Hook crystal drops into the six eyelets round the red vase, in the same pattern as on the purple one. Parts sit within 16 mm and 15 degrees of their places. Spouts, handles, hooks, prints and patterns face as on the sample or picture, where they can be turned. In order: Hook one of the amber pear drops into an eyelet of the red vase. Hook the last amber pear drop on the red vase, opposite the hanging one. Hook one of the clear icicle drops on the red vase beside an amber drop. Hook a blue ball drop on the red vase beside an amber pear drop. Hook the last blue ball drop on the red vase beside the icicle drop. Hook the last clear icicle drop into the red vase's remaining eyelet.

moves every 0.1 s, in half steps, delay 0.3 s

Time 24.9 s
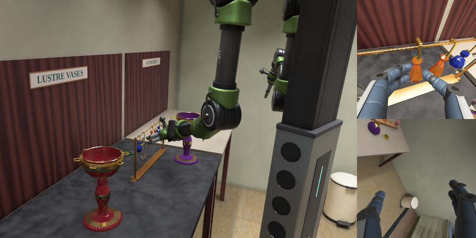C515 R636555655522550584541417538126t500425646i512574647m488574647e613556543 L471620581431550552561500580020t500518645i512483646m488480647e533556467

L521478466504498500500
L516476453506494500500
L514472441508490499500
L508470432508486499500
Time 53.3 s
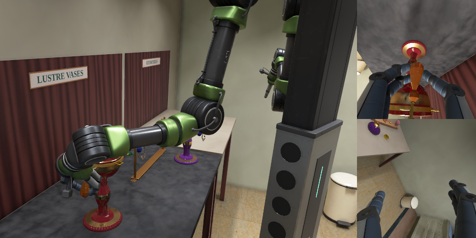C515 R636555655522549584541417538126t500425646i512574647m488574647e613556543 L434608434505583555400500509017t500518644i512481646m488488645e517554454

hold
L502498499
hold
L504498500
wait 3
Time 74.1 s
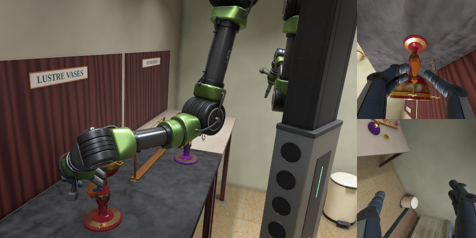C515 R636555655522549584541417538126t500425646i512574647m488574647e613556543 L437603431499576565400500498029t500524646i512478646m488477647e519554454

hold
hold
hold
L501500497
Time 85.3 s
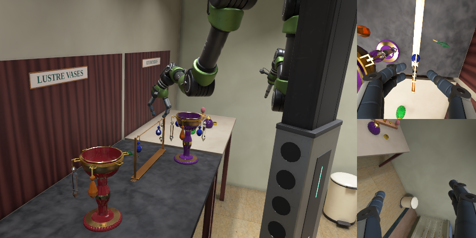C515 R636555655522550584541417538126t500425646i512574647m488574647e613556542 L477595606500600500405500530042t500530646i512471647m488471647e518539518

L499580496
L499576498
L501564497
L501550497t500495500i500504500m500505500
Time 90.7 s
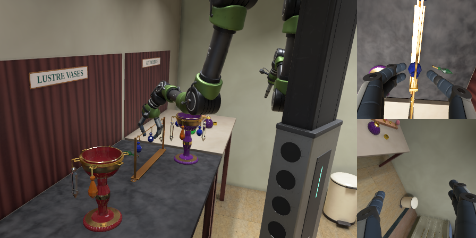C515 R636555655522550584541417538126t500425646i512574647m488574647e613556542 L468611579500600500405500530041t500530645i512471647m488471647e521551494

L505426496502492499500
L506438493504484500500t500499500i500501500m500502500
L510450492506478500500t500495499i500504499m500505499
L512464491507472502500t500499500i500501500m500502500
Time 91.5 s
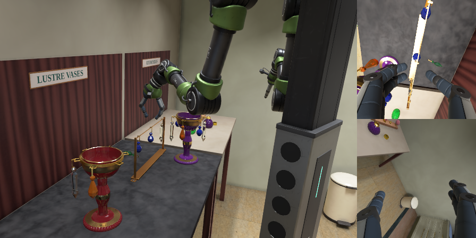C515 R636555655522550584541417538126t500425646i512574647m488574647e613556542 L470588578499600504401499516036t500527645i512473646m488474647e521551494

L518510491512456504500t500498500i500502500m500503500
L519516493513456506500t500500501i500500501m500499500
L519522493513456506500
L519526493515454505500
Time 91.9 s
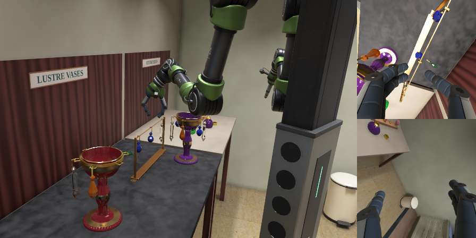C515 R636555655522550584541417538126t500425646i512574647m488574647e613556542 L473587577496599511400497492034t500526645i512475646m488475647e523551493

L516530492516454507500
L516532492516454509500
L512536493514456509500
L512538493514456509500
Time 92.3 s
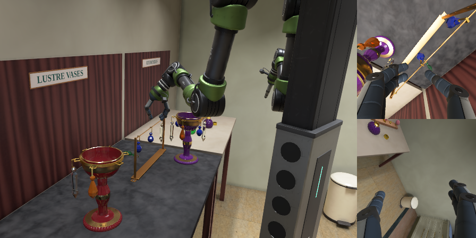C515 R636555655522550584541417538126t500425646i512574647m488574647e613556542 L476591576489598517406495466034t500526646i512475647m488475647e525552491

L509536495516456509500
L504536494517458511500
L500536494517460511500
L496534495515462511500
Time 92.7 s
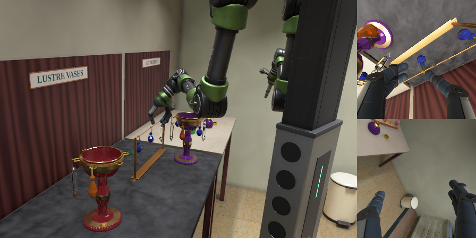C515 R636555655522550584541417538126t500425646i512574647m488574647e613556542 L478598575478595521419494442034t500526646i512475647m488475647e527552490

L494530496514464509500
L490526497513466510500
L489524498512470508500
L489520498511474506500
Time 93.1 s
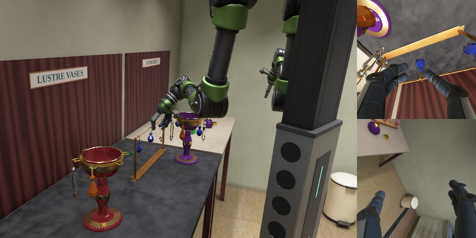C515 R636555655522550584541417538126t500425646i512574647m488574647e613556542 L478604575467591524435496424034t500526646i512475647m488475647e527552491

L489516498509480507500
L492510497506486504500
L495506498503492503500
hold
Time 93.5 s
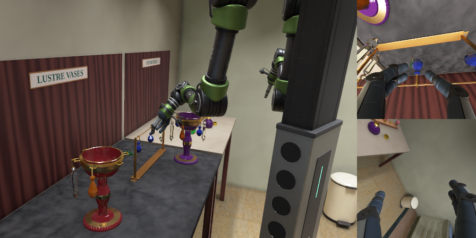C515 R636555656522550584541417538126t500425646i512574647m488574647e613556542 L476608575458588523450499413034t500526646i512475647m488475647e527552493

hold
hold
L492512501
L483526505
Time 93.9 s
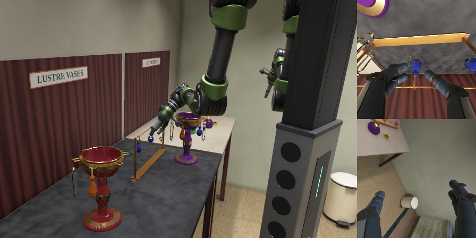C515 R636555655522550584541417538126t500425646i512574647m488574647e613556542 L475609575455587523454500411034t500526646i512475647m488475647e527551494

L478536509
L478538509
L481534507
L484526504
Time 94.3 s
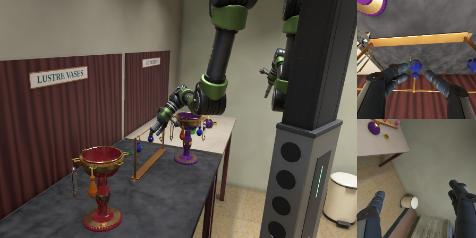C515 R636555655522550584541417538126t500425646i512574647m488574647e613556542 L472612576455587523454500411034t500526646i512475647m488475647e526551496

L492518501
L496510500t500495500i500506500m500504500
L497504499t500494500m500505500
L497502499t500494500i500506500m500505500
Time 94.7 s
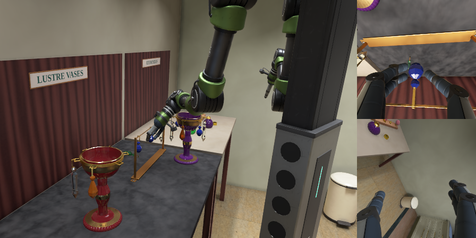C515 R636555656522550584541417538126t500425646i512574647m488574647e613556542 L470618577456587523454500411034t500526646i512475647m488475647e524550499

Lt500496500i500505499m500505500
Lt500497499i500504499m500501500
Lt500492497i500508497m500504498
Lt500488495i500511496m500507497
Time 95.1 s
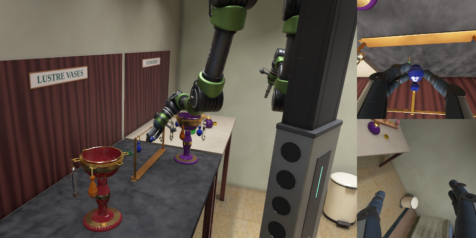C515 R636555655522550584541417538126t500425646i512574647m488574647e613556542 L469619578456587523454500411024t500521646i512479647m488480647e524549500

Lt500487495i500512496m500508497
L501496497i500513496
L501490497
L501484497
L501480497
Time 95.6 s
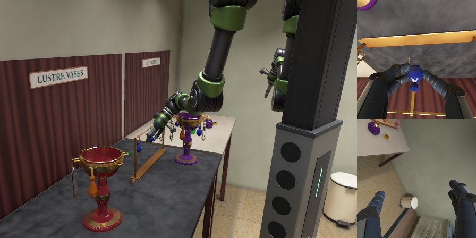C515 R636555655522550584541417538126t500425646i512574647m488574647e613556542 L469619578456587523454500411021t500519645i512480647m488482646e524549500

L505480496
L512480493
L519482488
L520480475501502497500
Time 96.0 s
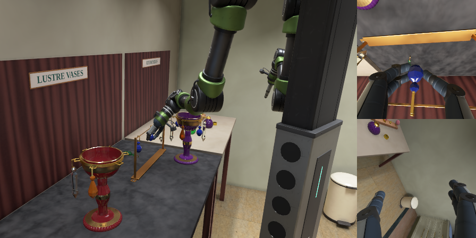C515 R636555655522550584541417538126t500425646i512574647m488574647e613556542 L470616578456587523454500411021t500519645i512480647m488482646e524550499

L516478459
L510472443500504496500
L501470426500504494500
L496466412501504491500
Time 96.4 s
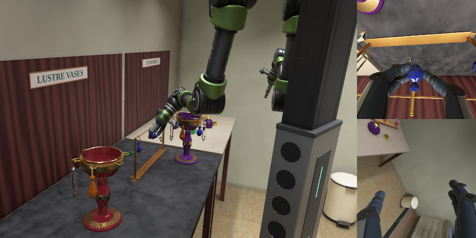C515 R636555656522550584541417538126t500425646i512574647m488574647e613556542 L473613575457587523454501411021t500519645i512480647m488482646e526551494

L491462400502504489500
L488458391501506487500
L487454383501506487500
L484452377501506485500
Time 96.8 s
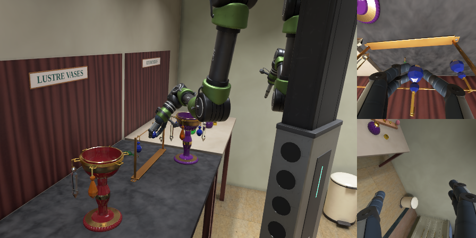C515 R636555655522550584541417538126t500425646i512574647m488574647e613556542 L473607561461589525452503413021t500519645i512480647m488482646e529555480

L484452371500506483500
L485452368501506480500
L485454368501506480500
L487454368503506480500
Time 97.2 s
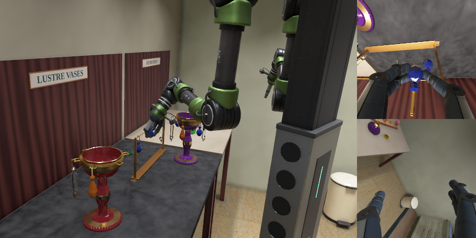C515 R636555655522550584541417538126t500425646i512574647m488574647e613556542 L470600541471592527449509415021t500519645i512480647m488482646e534556464

L489456367503506480500
L491458366505506479500
L493462365505506481500
L494468363506504483500
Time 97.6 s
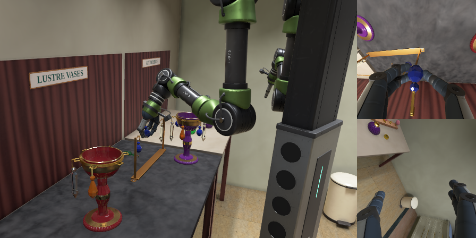C515 R636555655522550584541417538126t500425646i512574647m488574647e613556543 L468592518484594529447517417021t500519645i512480647m488482646e544554455

L498474361505504485500
L500482363506504487500
L503490364505504490500
L503500366505504496500
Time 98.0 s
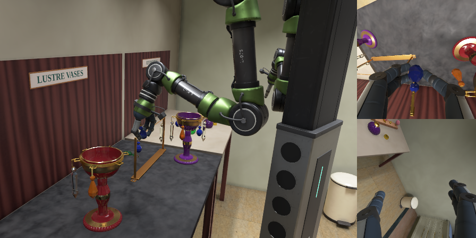C515 R636555655522550584541417538126t500425646i512574647m488574647e613556543 L467587498495594533447525419021t500519645i512480647m488482646e552553455

L505510369504502500500
L509522379503502507500
L512532388503502514500
L511542401500502522500
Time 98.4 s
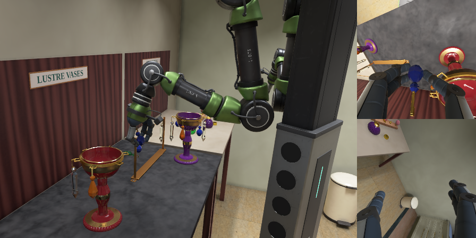C515 R636555655522550584541417538126t500425646i512574647m488574647e613556543 L468585473501593537446532422021t500519645i512480647m488482646e560552467

L508548415498500529500
L497554431493498533500
L489556444492498535500
L480556459490498536500
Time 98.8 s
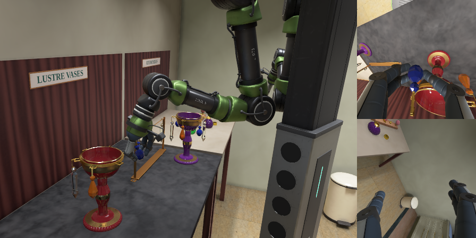C515 R636555655522550584541417538126t500425646i512574647m488574647e613556543 L469591455491592539442527423021t500519645i512480647m488482646e563550479

L471550469492498535500
L469542480493498531500
L469530486495500526500
L478518493496500517500
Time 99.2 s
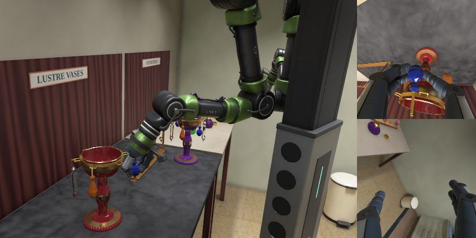C515 R636555655522550584541417538126t500425646i512574647m488574647e613556543 L466600447472590535439511422021t500519645i512480647m488482646e565548487

hold
hold
hold
hold
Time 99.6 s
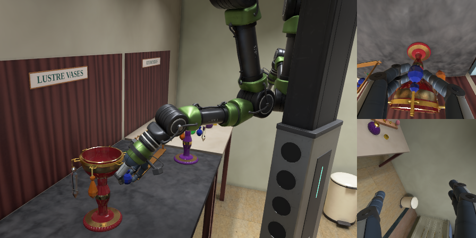C515 R636555655522550584541417538126t500425646i512574647m488574647e613556543 L461604446462587533438502422021t500519645i512480647m488482646e565547488

hold
hold
L500502500
Li500514495
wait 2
L494500502499504498500
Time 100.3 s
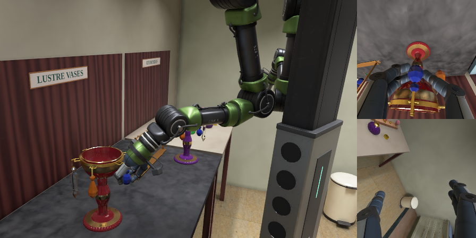C515 R636555655522550584541417538126t500425646i512574647m488574647e613556543 L461605446462587532438502422021t500519645i512480647m488482646e566547487

L490500506498510494500
L484502508495514493500
L482502509495514493500
L480502510
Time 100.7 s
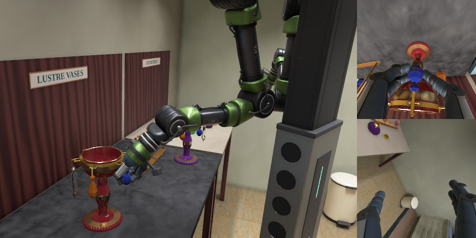C515 R636555655522550584541417538126t500425646i512574647m488574647e613556543 L461605446463587533437502422021t500519645i512480647m488482646e566547487

L480502510
L488506507
L495512504
L500514500
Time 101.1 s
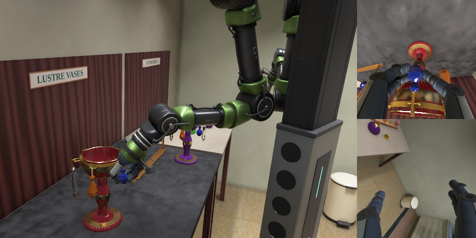C515 R636555655522550584541417538126t500425646i512574647m488574647e613556543 L457605448468589533432503427021t500519645i512480647m488482646e563549482

L501514497
hold
hold
hold
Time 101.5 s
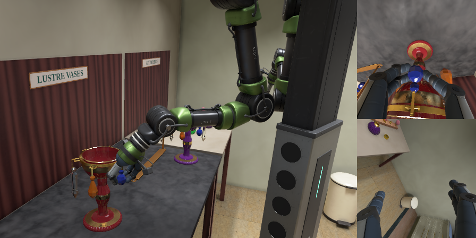C515 R636555655522550584541417538126t500425646i512574647m488574647e613556543 L456607449468589533432503427021t500519645i512480647m488482646e563549482

hold
L500500500t500494498i500507498m500503499
L500502500t500501500i500501500m500501500
Lt500502500i500499500m500498500
L501500497t500501500m500499500
L501498497t500501500i500498500m500498500
L502492495t500502500i500497500m500497500
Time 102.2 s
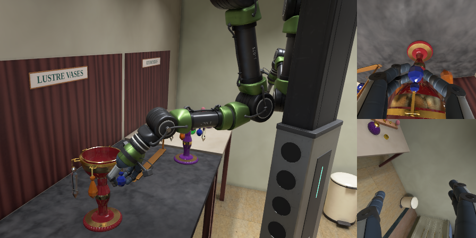C515 R636555655522550584541417538126t500425646i512574647m488574647e613556543 L456608449468589533432503427024t500521645i512479647m488481646e563549482

L506484493t500509500i500491499m500491500
L511472489499502498500t500508500i500493499
L519460484497502497500i500495500m500494501
L525448482492504495500
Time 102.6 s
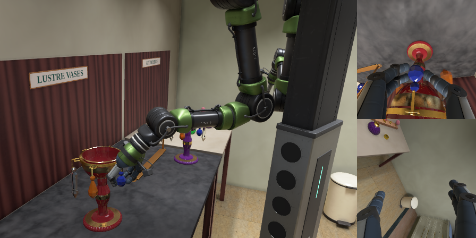C515 R636555655522550584541417538126t500425646i512574647m488574647e613556543 L457607448468589533432502427030t500524645i512476647m488478646e563549482

L526436479488508492500
L519430484485512489500
L508428493483516489500
L498430507483518489500
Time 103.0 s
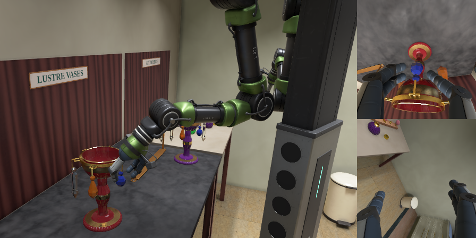C515 R636555655522550584541417538126t500425646i512574647m488574647e613556543 L461599446471591530430502428042t500530645i512470647m488471647e564549484

L487440528486524491500
L482450548487528490500
L476464571489532489500
L477474589490536491500
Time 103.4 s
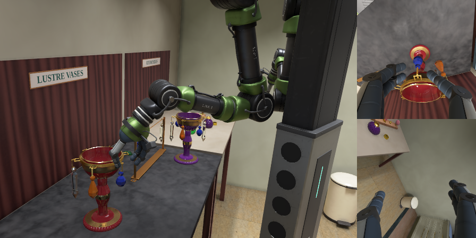C515 R636555655522550584541417538126t500425646i512574647m488574647e613556543 L461587446479595523423499436042t500530645i512470647m488471647e563550481

L479486607490538491500
L483494621491540493500
L488504629490540497500
L492510634489540500500
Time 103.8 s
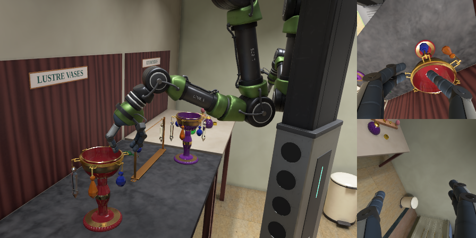C515 R636555655522550584541417538126t500425646i512574647m488574647e613556543 L458582458488597520413500450042t500530645i512470647m488471647e561551474

L497516636490540502500
L502520637491540504500
L506522637490540506500
L510526636490540508500
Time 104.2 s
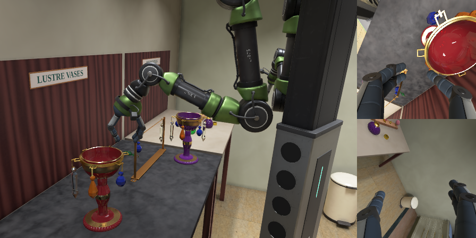C515 R636555655522550584541417538126t500425646i512574647m488574647e613556543 L456583483495599514403499475042t500530645i512470647m488471647e556553461

L512526635491538510500
L514528634492536512500
L517528633492534512500
L520526628494532511500
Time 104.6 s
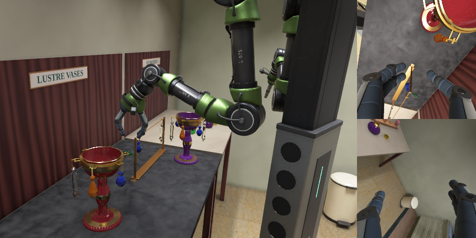C515 R636555655522550584541417538126t500425646i512574647m488574647e613556543 L457588507494599508400494498042t500530645i512470647m488471647e548554457

L521524621495530510500
L521522608495526510500
L518518592497522510500
L515512571498518507500
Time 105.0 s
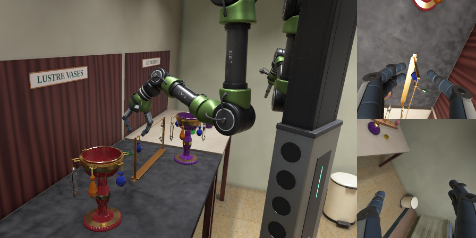C515 R636555655522550584541417538126t500425646i512574647m488574647e613556543 L460592529488599505402487518042t500530645i512470647m488471647e539555459

L510506543
L505504519501506502500
hold
hold
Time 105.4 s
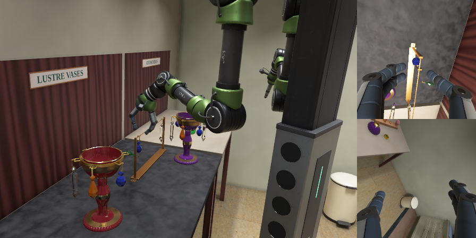C515 R636555655522550584541417538126t500425646i512574647m488574647e613556542 L462595543484599504406483529042t500530645i512470647m488471647e535556464

hold
hold
hold
L500498496
hold
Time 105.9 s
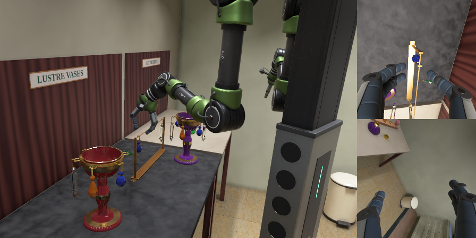C515 R636555655522550584541417538126t500425646i512574647m488574647e613556542 L462595544484599505406483530042t500530645i512470647m488471647e535556464

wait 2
L495516498
L491538499
L487560501501498502500
L488574502
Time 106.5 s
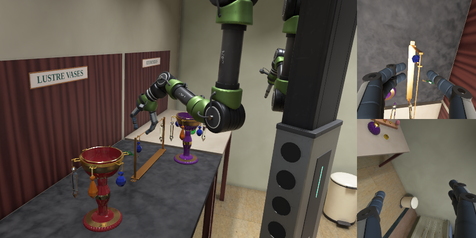C515 R636555655522550584541417538126t500425646i512574647m488574647e613556542 L462596543484599505406483530042t500530645i512470647m488471647e535556464

L488578502
L487576501502500499500
L489564500
L491552499t500496500i500505500m500505500
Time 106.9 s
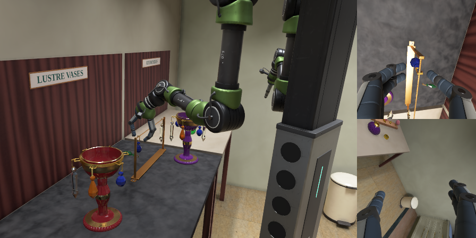C515 R636555655522550584541417538126t500425646i512574647m488574647e613556543 L460607544483598505406482529042t500530645i512470647m488471647e534556465

L496534500t500488500i500513500m500512500
L497520499t500491500i500509500m500508500
Lt500496499i500503499m500503499
Lt500494498i500505498m500505498
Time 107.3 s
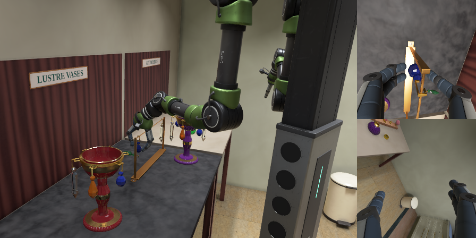C515 R636555655522550584541417538126t500425646i512574647m488574647e613556542 L458617544484599505406483529034t500526645i512475647m488475647e533556466

Lt500492497i500506498m500507498
hold
hold
L504500505
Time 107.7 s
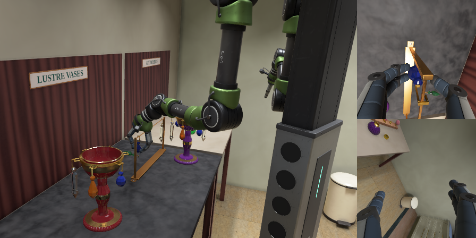C515 R636555655522550584541417538126t500425646i512574647m488574647e613556542 L458618544484598505406483529024t500521645i512480646m488480646e533556466

L507500512498500501500
L507498519
L509500522
L508500521
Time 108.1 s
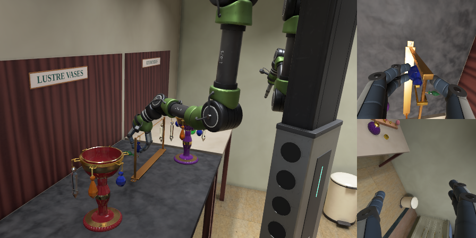C515 R636555655522550584541417538126t500425646i512574647m488574647e613556542 L458618545484598505406483529023t500521644i512480646m488480646e533556467

L507502517
L504502509
L501502504
hold
